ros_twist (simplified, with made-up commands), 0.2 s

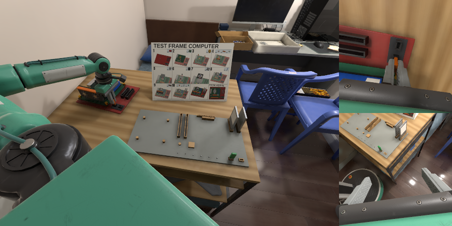R 503 -244 286, 18 66 -73, 97 -22 4, 110. L 360 643 54, 0 0 -100, -93 -37 0, 7. Base. Head 40 47. Camera 115 53 571, 52 44 -73, 64 -77 0

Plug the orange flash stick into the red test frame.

right_twist: {linear: {x: -0.001, y: 0.002, z: 0.001}, angular: {x: 0.00, y: 0.00, z: 0.00}}
right_gripper: {position: 0.110}
left_twist: {linear: {x: -0.001, y: 0.001, z: 0.002}, angular: {x: 0.00, y: 0.00, z: 0.00}}
left_gripper: {position: 0.000}
cmd_vel: {linear: {x: 0.000, y: 0.000}, angular: {z: 0.00}}
head: {pan: 0.00, tilt: 0.00}
